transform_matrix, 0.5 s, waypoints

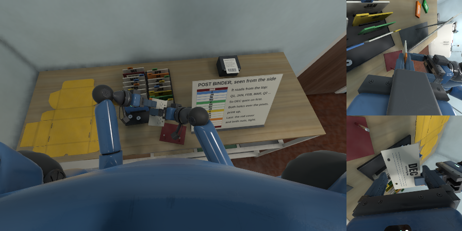R 401 56 176, 37 66 -65, -17 74 65, 94. L 437 95 197, 17 -74 -65, -37 -66 66, 7. Base. Head 0 66. Camera 90 0 845, 41 0 -91, 0 -100 0
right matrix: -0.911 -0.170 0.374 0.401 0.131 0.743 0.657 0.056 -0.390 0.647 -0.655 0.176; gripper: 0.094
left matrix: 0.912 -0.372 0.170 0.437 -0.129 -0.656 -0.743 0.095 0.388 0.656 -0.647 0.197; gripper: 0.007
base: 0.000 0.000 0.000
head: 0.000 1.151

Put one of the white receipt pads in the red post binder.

right matrix: -0.908 -0.175 0.381 0.407 0.132 0.743 0.656 0.066 -0.398 0.646 -0.651 0.166
left matrix: 0.912 -0.374 0.170 0.437 -0.131 -0.657 -0.743 0.095 0.390 0.655 -0.648 0.197; gripper: 0.000
